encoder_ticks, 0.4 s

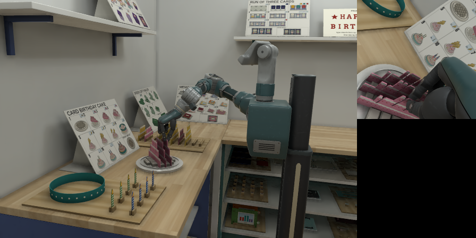R joints 112 36 -101 124 68 -64 67, 472 26 130, 7 0 -100, 87 48 7, 0, tips 15 38 125, 17 51 126, 7 44 68, -10 41 61, -21 40 55. Torso joints 533. Base. Camera 84 1333 504, 24 -95 -20, -97 -25 2
3321,2462,902,3464,2817,1318,2815,0,15,38,125,17,51,126,7,44,68,-10,41,61,-21,40,55,533,0,0,2048

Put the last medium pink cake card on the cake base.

3314,2462,898,3464,2807,1321,2816,0,17,44,123,17,46,124,7,44,69,-10,41,60,-21,40,55,533,0,0,2048
